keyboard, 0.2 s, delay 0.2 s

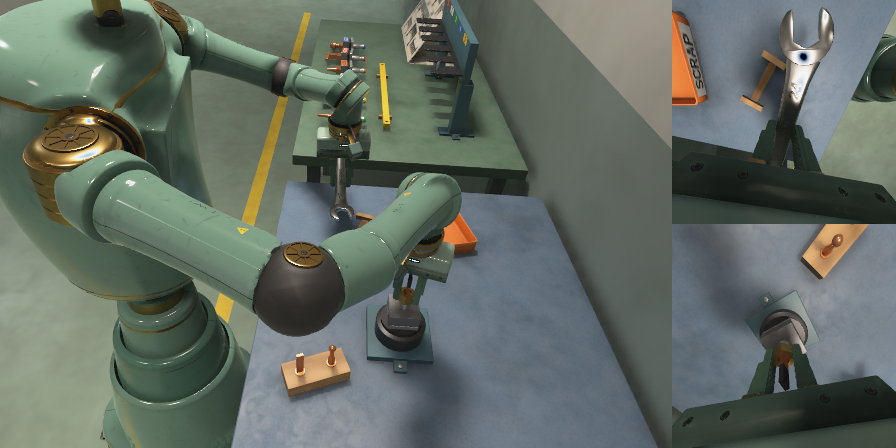R 154 621 538, 0 100 1, -95 0 31, 23. L 41 619 864, -1 100 1, -100 -1 0, 23. Base. Camera 740, 3 65 76, 100 -5 0

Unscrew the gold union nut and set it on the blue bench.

R> q26 x23 L> x23
